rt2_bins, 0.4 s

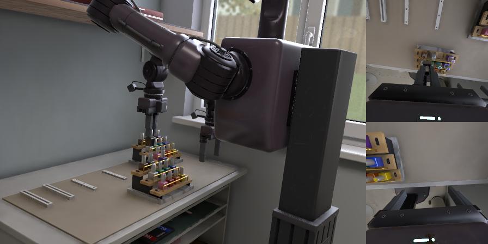R 346 -188 117, 0 0 -100, 17 -99 0, 110. L 425 58 215, 0 0 -100, 20 -98 0, 13. Base. Camera -401 857 470, 64 -75 -18, -74 -66 9

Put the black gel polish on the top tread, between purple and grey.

0 128 127 128 128 128 128 0 140 88 102 127 128 117 234 128 128 128
